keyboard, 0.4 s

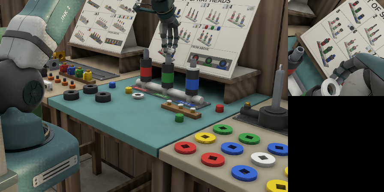R 92 232 1250, 2 100 -1, 49 0 87, 35, tips 15 20 124, 24 70 125, 6 70 125. Base. Camera 413, 0 32 95, 100 -1 0

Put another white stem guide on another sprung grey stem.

> f11 x15
